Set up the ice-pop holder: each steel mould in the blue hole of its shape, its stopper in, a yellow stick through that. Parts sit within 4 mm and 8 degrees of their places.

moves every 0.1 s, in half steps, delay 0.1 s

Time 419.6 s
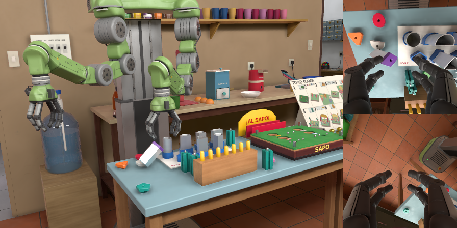C512 R383561514500600500548500588034t519475646i518525646m482525646r482475646e419521579 L479581533500600501592499538077t518541646i518448645m482447645r482540646e506539604

L419552482499504502500i500507501m500508501
L438568487i500510502m500511502
L462572492e485500496
L483562499497502503500m500504501
L496542502i500502500
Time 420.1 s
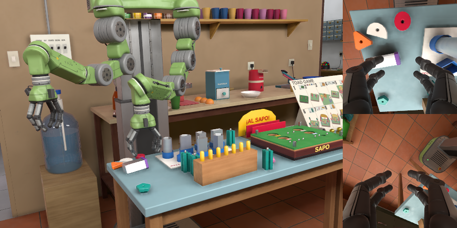C512 R383561514500600500548500588034t519475646i518525646m482525646r482475646e419521579 L467598531500600501593499536068t518541646i518458647m482458647r482541646e499539600

L503520503
hold
L502502504
Lm500501500
hold
L500502503t500497500i500503500m500503500r500497500
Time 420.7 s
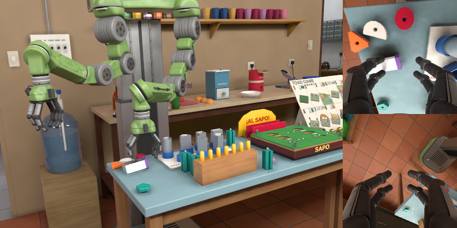C512 R383561514500600500548500588034t519475646i518525646m482525646r482475646e419521579 L467599530499600500593501536067t518541646i518458647m482458647r482541646e499540601

L486500504501508498500t500495500i500505500m500508500r500495500
L471498507501518498500i500505500m500506500
L455494507500526500500t500495500i500505500m500505500r500495500
L445492506500532500500t500496500i500505500m500505500r500495500
L440490507500534500500t500496500i500505500m500504500r500495500
